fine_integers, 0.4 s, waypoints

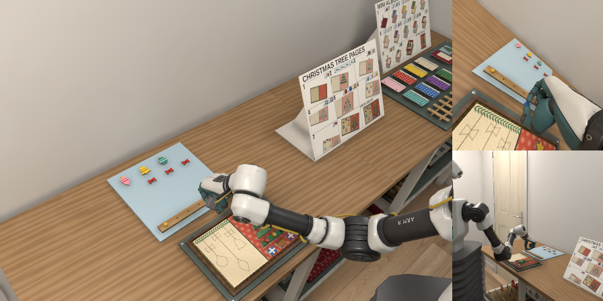R 508 -408 65, 0 0 -100, 72 -70 0, 2, tips 17 34 106, 18 57 108, 7 44 65, -10 42 58, -22 41 53. Base. Camera 502 309 1008, -1 -71 -71, -99 -7 9
50767,-40844,6488,-28909,-12219,16,197,1734,3374,10650,1841,5704,10798,680,4437,6536,-997,4218,5842,-2183,4116,5308,0,0,0

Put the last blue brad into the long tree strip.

41304,-38833,6396,-28689,-12121,159,0,1839,4027,10348,1941,5059,10448,681,4486,6316,-997,4338,5602,-2189,4167,5105,3,0,2
